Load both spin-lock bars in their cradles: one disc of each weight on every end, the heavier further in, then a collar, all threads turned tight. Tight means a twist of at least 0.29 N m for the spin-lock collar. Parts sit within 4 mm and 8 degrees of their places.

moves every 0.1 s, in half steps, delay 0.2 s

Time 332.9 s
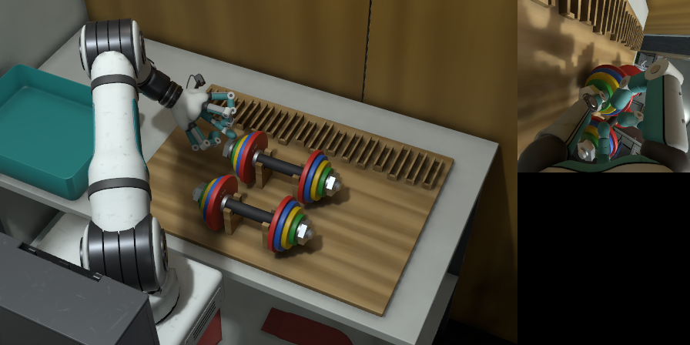C547 R473809572579558480516450415021t500500646i526491608m516522609r484522608l474491608e431701512

R483532458
R490544474t500495503
R496548486t500494504
R489538488t500492505
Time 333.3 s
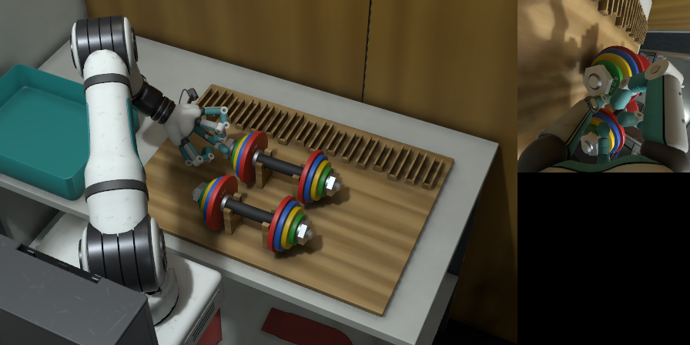C547 R469813563580557481516450415024t500505643i526491608m516522609r484522608l474491608e429698510

R479514491t500491505
R479464506t500493503
R493420528t500500499
R524430556t500503499
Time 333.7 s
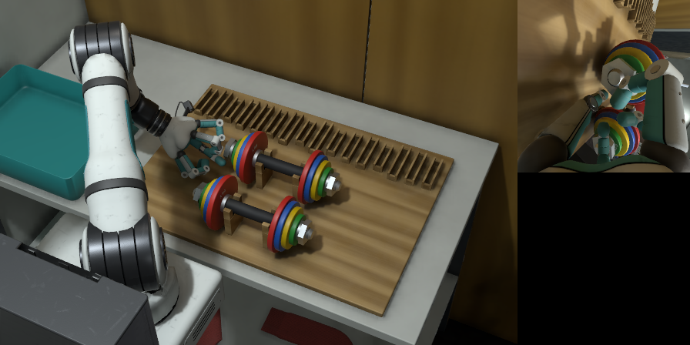C547 R466820561580557481516450415021t500499647i526491608m516522609r484522608l474491608e427702512

R551466567t500503499
R547500538
R525516492
R500512462
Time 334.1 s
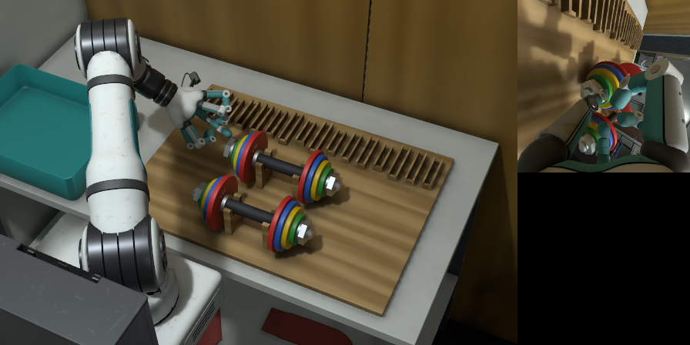C547 R472808573579558480516450415021t500499647i526491608m516522609r484522608l474491608e430700511

R485504452
R479518450
R484534459
R492544475
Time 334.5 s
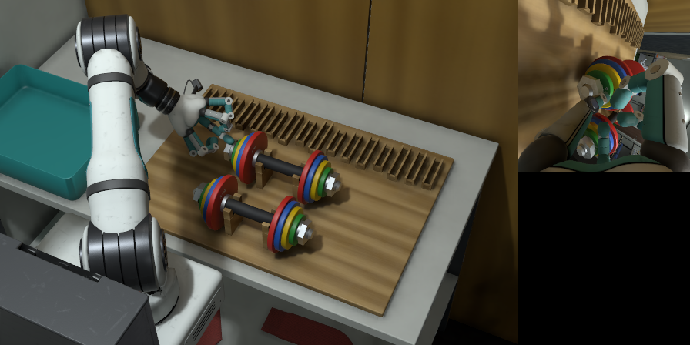C547 R472809568580557481516450415023t500503645i526491608m516522609r484522608l474491608e430698510

R496548486
R487538487
R478514490t500492504
R479464506t500493503
